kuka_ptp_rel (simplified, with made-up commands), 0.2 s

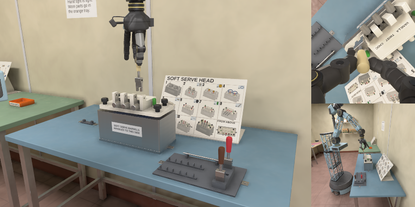R joints 0 23 -12 111 11 46 -81, 653 -85 390, 3 6 -100, 47 88 7, 13, tips 0 -20 175, 30 97 176, 0 16 177, -30 106 171. Torso joints 607. Base. Camera 7 -876 486, 66 71 -26, 73 -68 -3

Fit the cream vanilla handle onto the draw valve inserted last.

PTP_REL {A1 -3.85, A2 -1.32, A3 0.99, A4 1.45, A5 -0.84, A6 -0.60, A7 5.22}
GRIP(0.0)
